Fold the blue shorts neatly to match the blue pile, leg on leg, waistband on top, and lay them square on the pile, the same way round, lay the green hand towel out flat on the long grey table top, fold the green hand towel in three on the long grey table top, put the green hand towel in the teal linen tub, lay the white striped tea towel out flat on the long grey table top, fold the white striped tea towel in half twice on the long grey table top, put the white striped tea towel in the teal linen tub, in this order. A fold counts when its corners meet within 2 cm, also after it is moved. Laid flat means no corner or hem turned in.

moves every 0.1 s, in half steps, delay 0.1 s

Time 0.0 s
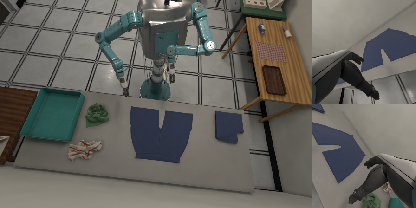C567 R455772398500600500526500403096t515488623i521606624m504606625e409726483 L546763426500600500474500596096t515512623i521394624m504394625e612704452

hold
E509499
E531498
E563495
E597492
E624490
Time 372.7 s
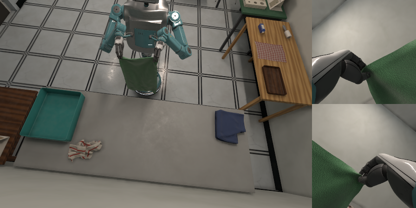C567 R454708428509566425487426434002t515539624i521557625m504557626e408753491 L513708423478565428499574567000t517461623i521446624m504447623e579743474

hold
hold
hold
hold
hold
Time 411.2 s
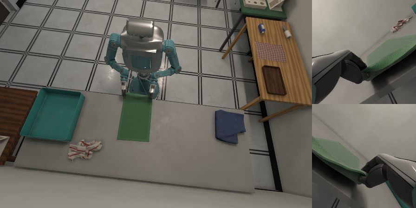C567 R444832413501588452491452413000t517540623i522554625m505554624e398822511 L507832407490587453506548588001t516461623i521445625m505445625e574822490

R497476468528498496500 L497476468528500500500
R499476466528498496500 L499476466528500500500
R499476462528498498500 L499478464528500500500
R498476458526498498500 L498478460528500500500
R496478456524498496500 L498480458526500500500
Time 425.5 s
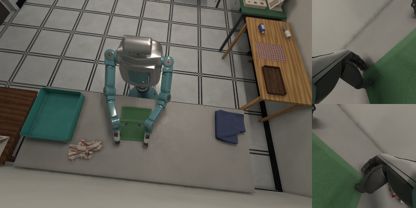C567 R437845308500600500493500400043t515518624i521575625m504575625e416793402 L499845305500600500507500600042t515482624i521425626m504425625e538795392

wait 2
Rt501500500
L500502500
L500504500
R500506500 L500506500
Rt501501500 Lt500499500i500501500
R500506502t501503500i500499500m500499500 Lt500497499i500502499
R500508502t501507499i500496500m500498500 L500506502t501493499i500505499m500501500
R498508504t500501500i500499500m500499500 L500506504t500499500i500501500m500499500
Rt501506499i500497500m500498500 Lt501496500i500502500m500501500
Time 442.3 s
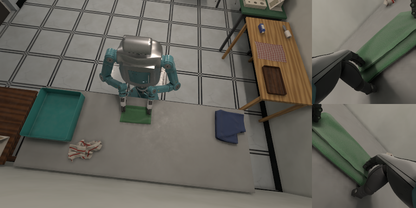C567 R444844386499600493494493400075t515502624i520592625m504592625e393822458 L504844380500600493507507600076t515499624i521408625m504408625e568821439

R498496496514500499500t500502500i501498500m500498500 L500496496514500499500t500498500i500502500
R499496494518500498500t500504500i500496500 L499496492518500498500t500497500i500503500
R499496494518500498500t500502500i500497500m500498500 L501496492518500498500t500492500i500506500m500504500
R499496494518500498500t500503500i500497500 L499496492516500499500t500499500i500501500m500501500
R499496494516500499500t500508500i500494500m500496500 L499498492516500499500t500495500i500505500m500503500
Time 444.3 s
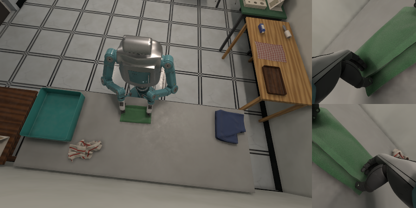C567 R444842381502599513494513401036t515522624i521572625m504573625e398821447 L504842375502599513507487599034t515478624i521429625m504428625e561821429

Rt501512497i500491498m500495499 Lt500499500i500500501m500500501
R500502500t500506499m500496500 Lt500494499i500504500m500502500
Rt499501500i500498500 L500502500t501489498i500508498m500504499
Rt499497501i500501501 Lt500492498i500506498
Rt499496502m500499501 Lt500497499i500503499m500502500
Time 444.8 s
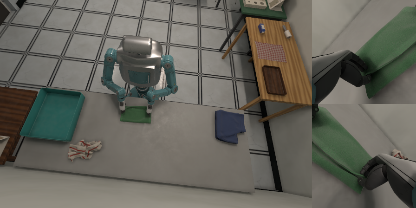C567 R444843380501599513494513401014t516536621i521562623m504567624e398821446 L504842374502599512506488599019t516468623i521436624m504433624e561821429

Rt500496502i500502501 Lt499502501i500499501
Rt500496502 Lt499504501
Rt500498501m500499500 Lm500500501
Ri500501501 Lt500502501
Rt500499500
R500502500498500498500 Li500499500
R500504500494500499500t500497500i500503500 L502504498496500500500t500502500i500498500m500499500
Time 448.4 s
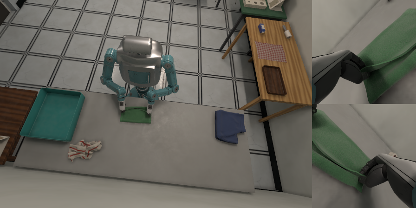C567 R443843378500600502494502400001t516540623i522556624m504556624e396821449 L504843372500600502506498600001t516459622i521443624m504443623e564821431

R500488504488500501500e489498509 L500486504488500501500i500507498
R501486506486500501500e487498513 L501484506486500501500
R501486508484500501500e490500519 L501486508484500503500
R501488510484500499500e490500525 L501488510484500503500i499507498
R501490512484500497500e488500525 L503492512486500503500t500491497m500502500
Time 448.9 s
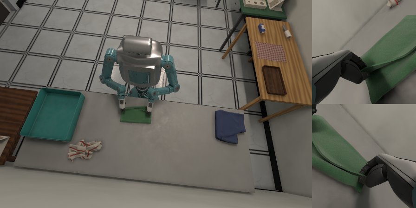C567 R443840378500600492494492401000t516541623i522556624m504556624e394821453 L504839372499600492507508599001t516459622i522443624m504443624e567821434

R501492510486500497500e488498525 L501492510488500505500
R501496508490500497500 L501496510490500505500m500503499
R501496506494500499500 L501496506492500503500t501490496i500508497
R501498506496500498500 L500498504496500502500
hold
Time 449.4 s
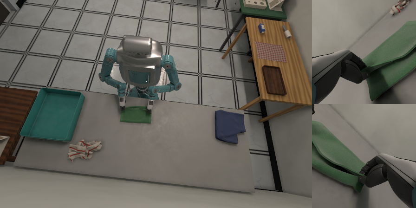C567 R444837381501598480493480402000t516541623i522556625m504556624e391821458 L504837375495598481506520598001t516459623i521443625m504443624e570821439

Li499508497
hold
Rt500509497i499492498
R500500502504500502500t500507498i499494498m500499500
R502500504506500503500t500506498
R502500504508500503500t500503499i499497499m500501500
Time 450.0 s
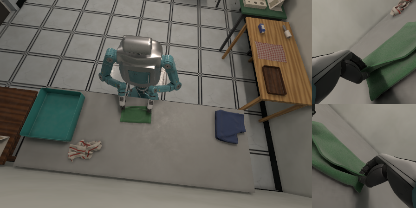C567 R444837381501598480494480402001t516541623i521556625m504556624e391821459 L504837375494598480506520598001t516459622i521443625m504443624e570820439

R503500506510500503500t500497501i500501500m500503501
R500500504510500503500t500490501i500507500m500507501
R500500502510500501500t500493501i500504500m500503501
R500502500512500501500t500490501i500508501m500507501
R500502500514502501500t500496500i500503500m500502500
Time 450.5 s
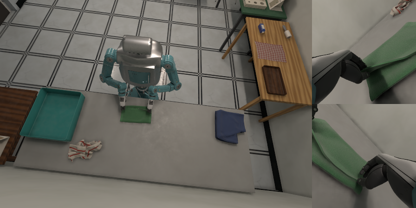C567 R444837383499599488494488401013t515534624i521561625m504561625e394821455 L504837375494598480506520598001t516459622i521443625m504443624e570820439

R500502498514502499500t500492500i500507500m500507500
R500500498516500499500t500498500i500501500m500501500
R500502498518500498500t500494500i500506500m500506500
R500502496518500498500t500498500i500502500m500502500
R500502496518500498500t500493500i500507500m500508500
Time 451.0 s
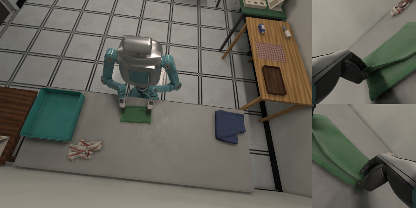C567 R444838383500600504493504400028t515525624i521568625m504568625e397822450 L504837375494598480506520598001t516459622i521443625m504443624e570820439

R500502496518500498500t500492500i500508500m500508500
R500500496512500499500
hold
Ri500501500
hold
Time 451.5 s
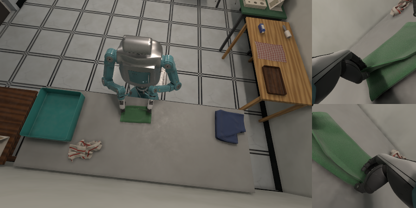C567 R444838382501599514493514401045t515517624i521577625m504577626e400821445 L504837375494598480506520598001t516459622i521443625m504443624e570820439

Rt500499500i500501500m500501500
R498506502502500500500
R498510504504500500500t500498500m500501500
R498512504506500497500i500501500
R500514500t500500501i500499500
R500514498504500500500t500501500
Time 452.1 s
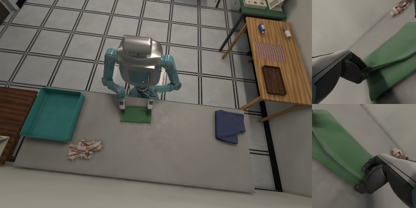C567 R444840383502599517494517402048t515515624i521578625m504578626e399822446 L504837375494598480506520598001t516459622i521443625m504443624e570820439

R500512498504500500500t500503500i500498500m500497500
R500508496504500500500t500504499m500498499
R500506496t500508499i500496500m500497500
R500504496t500499500i500500501m501500500
R500504496t500503500i500497500m500499500
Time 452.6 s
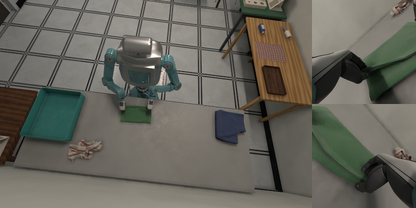C567 R444842382502598519494519402039t515521624i521575625m504575625e400822446 L504837375494598480506520598001t516459622i521443625m504443624e570820439

R500504496t501509499i500493499m500496500
R499502494t501516497i500490498m500495499
Rt501514497i500491498m500495499
R500502500t500509498i500493499m500495500
Rt500501500i500498500m500497500
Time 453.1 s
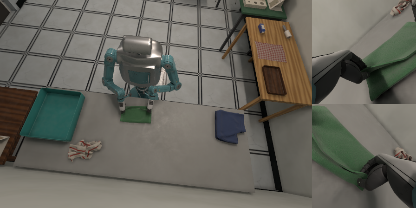C567 R444842381502598519494519402017t516535622i521564624m504568624e400821445 L504837375494598480506520598001t516459622i521443625m504443624e570820439

Rt499497502i500501501m500498501
Rt499496502
Rt500496502
Rt500498501
Ri500501501m500499501
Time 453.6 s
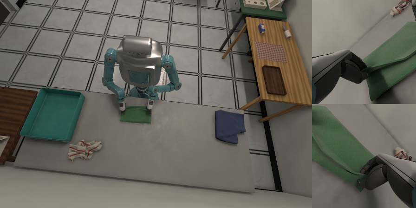C567 R444842381502598519494519402018t515532624i521564624m504566625e400821445 L504837375494598480506520598001t516459622i521443625m504443624e570820439

Rt500499500
Rm500499500
R500500498506500499500t500497500i500503500m500501500
R500500498512500499500t500496500i500504500m500502500
R500498496516500499500t500495500i500505500m500504500
R499498494514500499500t500498500i500503501m500502500
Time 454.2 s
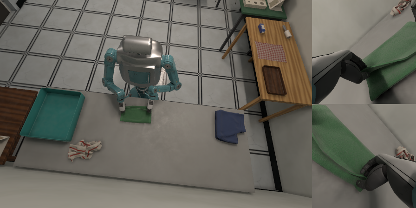C567 R444842381502597525494525403024t515527624i521565625m504566625e401821443 L504837375494598480506520598001t516459622i521443625m504443624e570820439

R499498494512500499500
R500498496508500499500t500502501i500500501m500498501
R500498496506500499500t500504500i500499500m500499500
R500500496t501511498i500495499m500497500
R499500494504500500500t501516495i500491497m500495498
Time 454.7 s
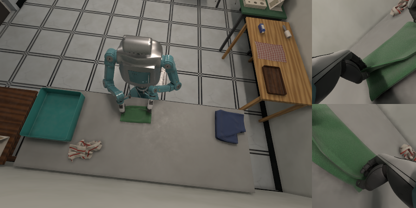C567 R444841380503594533494533406023t515528624i521565625m504566625e403820439 L504837375494598480506520598001t516459622i521443625m504443624e570820439

R499500494t501514496i500491498m500495499
R499500494m500496499
Rt500505499
R500500496t500505499i500496499m500497500
R502502496t500506499i500495499
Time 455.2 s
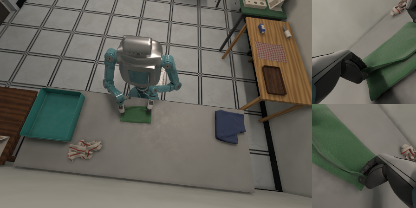C567 R443841379503594534494534406004t516541621i521558624m504561624e403820437 L504837375494598480506520598001t516459622i521443625m504443624e570820439

R502502496t500506498m500497499
R500500496t500507498i499494498m500497499
Rt500508497i499493498m500496499
hold
hold
hold
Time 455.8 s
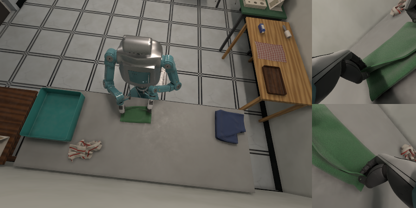C567 R443841378503594534494534406002t516541622i521557624m504558624e404819437 L504837375494598480506520598001t516459622i521443625m504443624e570820439

hold
Ri500493497
hold
hold
Rt500509497
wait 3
R500498500496500500500
R500492500490500501500
R500488502486500501500
R500488502482500502500m500497499
R500486502478500502500
R500486504476498502500
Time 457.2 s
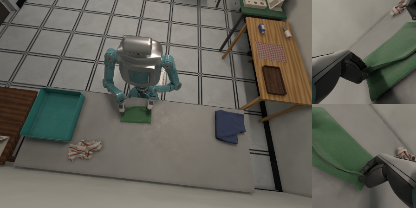C567 R443839378502597525494525403001t516541622i521558624m504558624e402820439 L504837375494598480506520598001t516459622i521443625m504443624e570820439

R501488506476498502500e478502524
R501490506476500500500e476502526
R501492508476500500500
R501492508476500498500
R501496510478500498500
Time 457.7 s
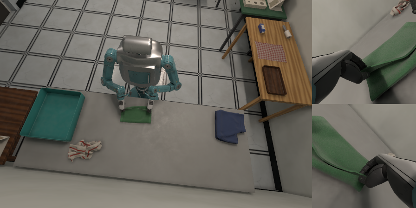C567 R444836378501600505494505400001t516542622i521558624m504558624e397821446 L504837375494598480506520598001t516459622i521443625m504443624e570821439

R501498508482500500500
R501498508484500499500
R501498506488500499500
hold
R498500500498500500500
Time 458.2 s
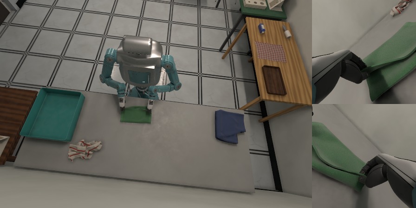C567 R444835380502599487494487401001t516542622i521558624m504558624e394821454 L504837375494598480506520598001t516459622i521443625m504443624e570821439

hold
hold
R500504500
R502508500
R502512500502502502500
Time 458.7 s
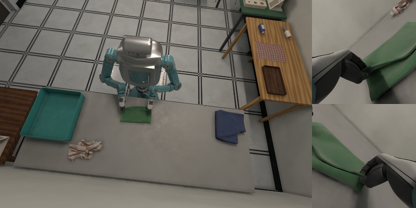C567 R444835380502599486494486401001t516542622i521558624m504558624e393821455 L504837375494598480506520598001t516459622i521443625m504443624e570821439

R500512500504502504500
R500514498508502503500
R500516498510500501500
R502516498510500501500
R502516498512500501500
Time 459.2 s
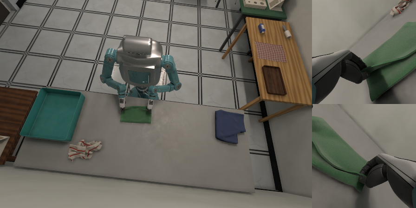C567 R444839380500600491493491401001t516542622i521558624m504558624e395822454 L504837375494598480506520598001t516459622i521443625m504443624e570821439

R500514498514500499500
R500512496514500499500i499492498
R500510498512500499500
R500506498510500499500
Rt501509497i500492497m501497499
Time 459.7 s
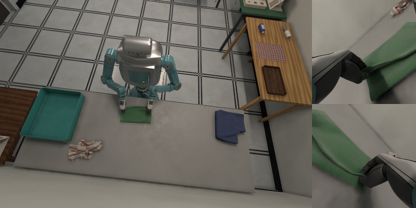C567 R444842380501600502493502400001t516541622i521557625m504557624e397822450 L504837375494598480506520598001t516459622i521443625m504443624e570821439

hold
hold
R500502502t501510497m500497499
R501504506
Rt500506498i499494498m500498499
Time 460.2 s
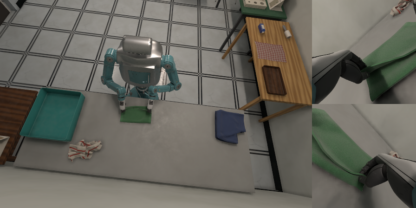C567 R444843380501600505493505400001t516541622i521557625m505557624e397822450 L504837375494598480506520598001t516459622i521443625m504443624e570821439

R501502506t499497500i500500499m500501500
R499502508t499491502i500503501m500504501
R499504508t499491502i500504501
R501504506498500500500t499488502i500507501m500506501
R501502506t500494501
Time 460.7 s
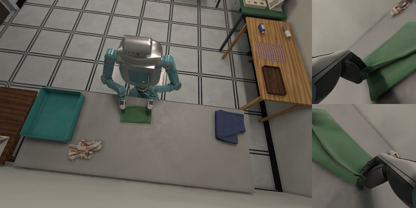C567 R444843382501600505493505400010t515535624i521560625m504560625e397822451 L504837375494598480506520598001t516459622i521443625m504443624e570821439

R501502506t500495500i500508500m500507500
R501502506498500500500t500499499i500506500
R501502506t500496500i500509500m499508501
R499504506496498500500t500498500i500506500
R499504506496500500500t500495500i500508500m500508501
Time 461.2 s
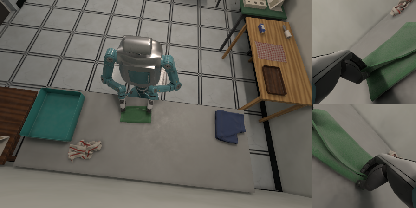C567 R444843383501600502493502400027t515527624i521569625m504569625e396822453 L504837375494598480506520598001t516459622i521443625m504443624e570821439

R501502506496500500500
R501502506496500500500t500495500i500507500m500508500
R501502506496500500500t501496500i500506500
R501502506t501495500i500506500m500506500
R501502506t500495500i500506500m500506500
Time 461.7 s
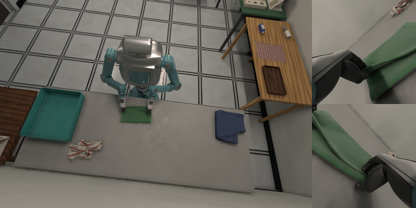C567 R444843385500600498493498400042t515521624i521578625m504578625e395822456 L504837375494598480506520598001t516459622i521443625m504443624e570821439

R501502506t500496500m500505500
R501502506t500495500i500505500m500505500
R500502504m500504500
R498502504t500495500i500505500m500505500
R499502506
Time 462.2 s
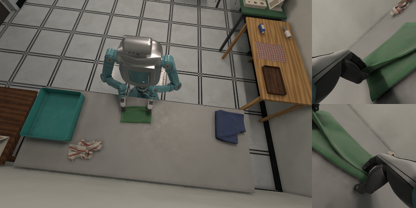C567 R444843386500600498493498400055t515514624i521584625m504584625e395822457 L504837375494598480506520598001t516459622i521443625m504443624e570821439

R501502506i500502501m500502501
Rm500500501
Ri500499501m500498501
Ri500498500m500497500
Ri500497500m501496500
R500500500i500497500m501496500
R500494500i500497500m500496500 L500498500
